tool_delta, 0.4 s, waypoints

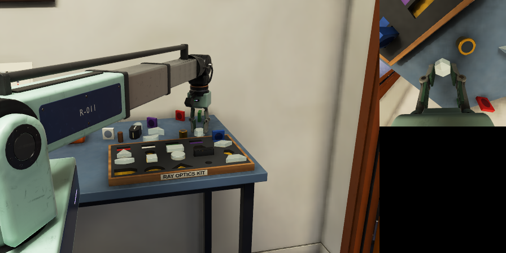R 28 435 1237, 0 100 0, -94 0 35, 33. Base. Camera 462, -1 33 94, 100 2 0

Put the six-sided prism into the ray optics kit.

R523493466500500500491 B500500500
